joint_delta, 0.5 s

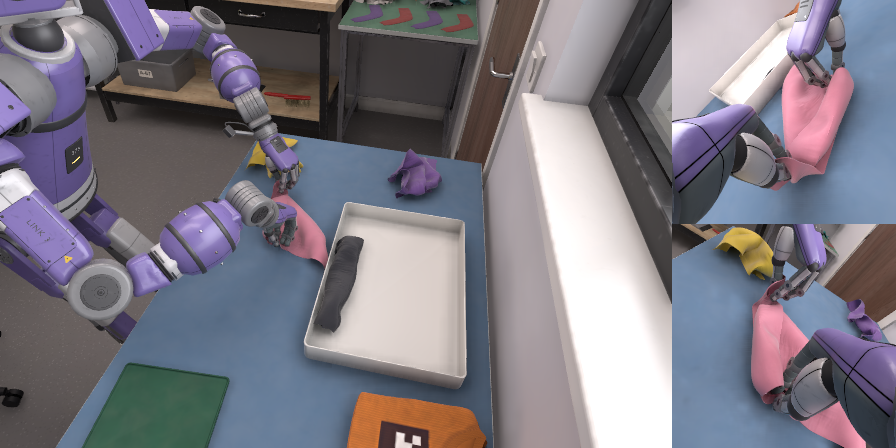R joints 62 16 -57 94 51 -67 -20, 444 76 16, 0 -2 -100, 25 97 -2, 0, tips 13 38 124, 22 51 126, 4 50 125, -12 47 122. L joints 43 76 -49 126 39 -41 34, 399 244 37, 0 0 -100, -90 43 0, 0, tips 12 -47 123, 22 -51 126, 1 -51 125, -12 -47 122. Torso joints 432. Base. Camera 726 -596 762, -15 71 -69, 97 23 3

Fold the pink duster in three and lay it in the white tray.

R501500500502500497503500t507539478i497477488m501491495r500500500 L500500500501499499501501t508464479i496524488m503511494r500499500 B500500500
